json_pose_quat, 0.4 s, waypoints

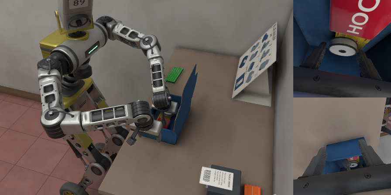R 498 -239 126, -2 37 -93, -100 -5 0, 67. L 476 37 33, -3 62 -79, -100 -5 0, 64. Base. Camera 833 -992 985, -32 71 -63, 91 41 -1
{"right": {"position": [0.498, -0.239, 0.126], "rotation": [0.131, -0.710, 0.678, 0.136], "gripper": 0.067}, "left": {"position": [0.476, 0.037, 0.033], "rotation": [0.224, -0.684, 0.653, 0.237], "gripper": 0.064}, "base": [0.000, 0.000, 0.000]}

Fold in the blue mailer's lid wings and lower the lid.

{"right": {"position": [0.520, -0.219, 0.231], "rotation": [0.052, -0.722, 0.687, 0.070], "gripper": 0.040}, "left": {"position": [0.473, 0.042, 0.154], "rotation": [0.156, -0.705, 0.670, 0.171], "gripper": 0.065}}
